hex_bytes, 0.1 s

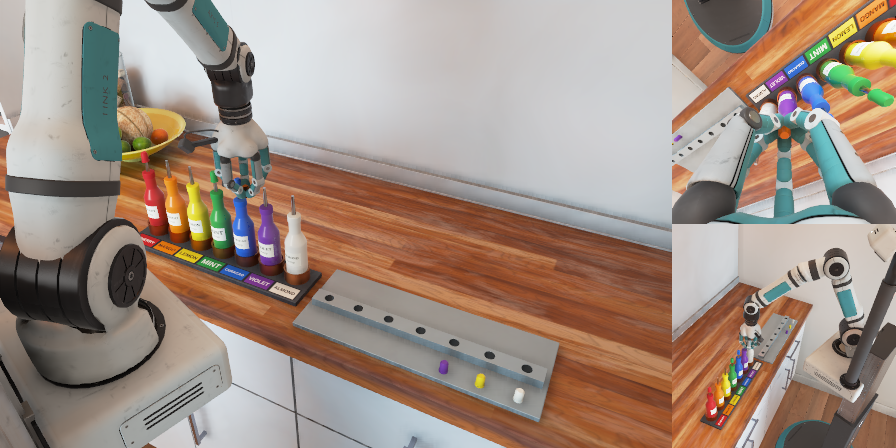R -184 542 912, 1 100 0, 46 0 89, 9, tips 0 -12 145, 12 -4 145, 8 11 145, -7 10 144, -11 -4 144. Base. Camera 774, -1 57 82, 100 1 0

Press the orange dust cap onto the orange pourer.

9298347BC800800800FFF800800800800800800800800800800800800800800800800800800
